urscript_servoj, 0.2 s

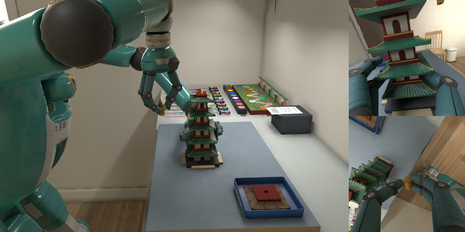R joints 111 58 -70 109 105 -94 -134, 436 -103 229, 1 0 -100, -86 -51 -1, 14, tips 0 -16 144, 12 16 146, -12 16 146. L joints 85 44 -99 67 28 56 124, 544 -11 85, -1 -100 -4, -98 2 -22, 56, tips 0 29 145, 12 -58 147, -12 -29 148. Torso joints 445. Base. Camera 459 -795 464, 1 93 -36, 100 -2 -3
servoj([1.9314, 1.0082, -1.2238, 1.8956, 1.8240, -1.6430, -2.3397]) # right
rq_move(226) # right
set_thumb([0.000, -0.016, 0.144]) # right
set_index([0.012, 0.016, 0.146]) # right
set_middle([-0.012, 0.016, 0.146]) # right
servoj([1.4867, 0.7738, -1.7304, 1.1668, 0.4882, 0.9815, 2.1701]) # left
rq_move(142) # left
set_thumb([0.000, 0.029, 0.145]) # left
set_index([0.012, -0.058, 0.147]) # left
set_middle([-0.012, -0.029, 0.148]) # left
set_torso([0.445])
set_base([0.000, 0.000, 0.0000])

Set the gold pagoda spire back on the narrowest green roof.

servoj([2.0166, 0.9572, -1.2056, 1.7596, 1.8795, -1.7160, -2.4642]) # right
rq_move(255) # right
set_thumb([0.000, 0.003, 0.135]) # right
set_index([0.012, -0.001, 0.139]) # right
set_middle([-0.012, -0.002, 0.139]) # right
servoj([1.4884, 0.7756, -1.7302, 1.1698, 0.4882, 0.9798, 2.1701]) # left
rq_move(173) # left
set_thumb([0.000, 0.016, 0.142]) # left
set_index([0.012, -0.059, 0.147]) # left
set_middle([-0.012, -0.007, 0.142]) # left
set_base([0.000, 0.000, 0.0001])
